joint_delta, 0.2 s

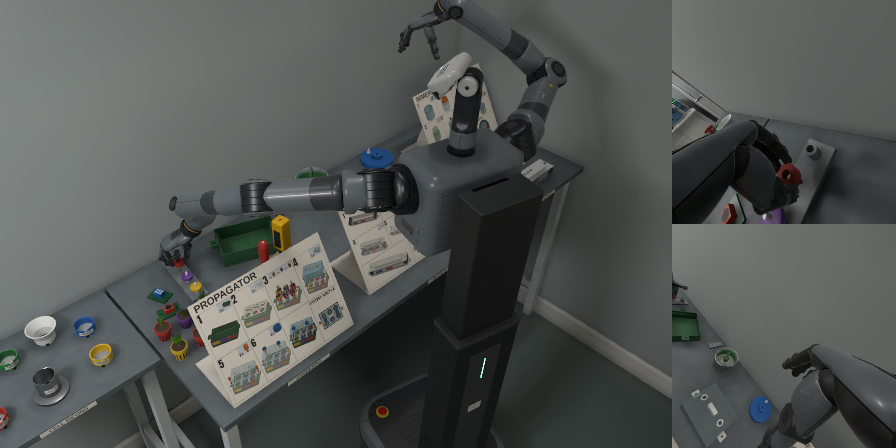R joints 77 78 -32 108 98 -89 22, 551 -209 570, 1 0 -100, 87 50 0, 96, tips 17 -13 122, 29 106 123, 6 107 125, -18 107 121. L joints 55 73 -92 46 -106 42 -103, 556 652 62, 1 0 -100, -31 -95 -1, 24, tips 17 -25 123, 25 -67 125, 6 -66 124, -13 -41 58. Torso joints 794. Base. Camera -930 844 1366, 69 -35 -64, -46 -89 -1

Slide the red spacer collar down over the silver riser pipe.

L500502500503499500501486t501492498i500505499m500504499r500500499 B500500500
